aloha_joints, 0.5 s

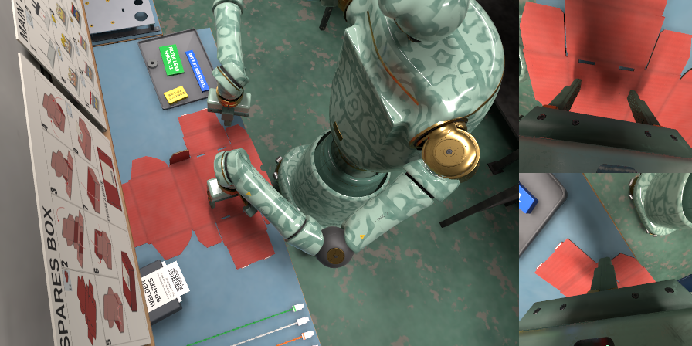R joints 87 34 -89 110 110 -106 42, 456 -119 25, 0 0 -100, -92 39 0, 0. L joints 64 20 -55 93 107 -139 20, 517 105 15, 0 0 -100, 100 1 0, 84. Torso joints 243. Base. Camera 649 414 993, -22 -34 -92, -94 31 11
[1.120, 0.342, -0.961, 1.621, 1.862, -2.419, 0.345, 0.77, 1.524, 0.592, -1.550, 1.919, 1.914, -1.846, 0.740, 0.00, 0.243, 0.000, 0.000, 0.000]

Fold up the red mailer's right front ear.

[1.094, 0.334, -0.951, 1.601, 1.829, -2.407, 0.306, 0.77, 1.506, 0.597, -1.575, 1.945, 1.883, -1.824, 0.833, 0.00, 0.242, 0.000, 0.000, 0.000]
